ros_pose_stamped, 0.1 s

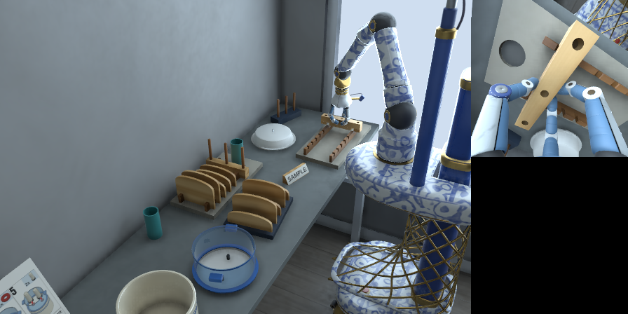R 371 -270 85, -1 -6 -100, 4 100 -6, 27, tips 0 -28 147, 13 13 143, -13 13 143. Base. Camera -246 1604 1133, 46 -71 -54, -86 -51 -5
pose: {position: {x: 0.3707, y: -0.2700, z: 0.0847}, orientation: {x: -0.021, y: -0.999, z: 0.032, w: 0.006}}
gripper: {position: 0.0267}
thumb: {thumb_x: 0.0000, thumb_y: -0.0278, thumb_z: 0.1467}
index: {index_x: 0.0129, index_y: 0.0128, index_z: 0.1428}
middle: {middle_x: -0.0127, middle_y: 0.0129, middle_z: 0.1428}
base: {forward: 0.0000, left: 0.0000, turn_left: 0.000}

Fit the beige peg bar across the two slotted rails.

pose: {position: {x: 0.3693, y: -0.2701, z: 0.0725}, orientation: {x: -0.021, y: -0.999, z: 0.032, w: 0.006}}
gripper: {position: 0.0122}
thumb: {thumb_x: 0.0000, thumb_y: -0.0129, thumb_z: 0.1413}
index: {index_x: 0.0075, index_y: 0.0047, index_z: 0.1391}
middle: {middle_x: -0.0073, middle_y: 0.0048, middle_z: 0.1391}
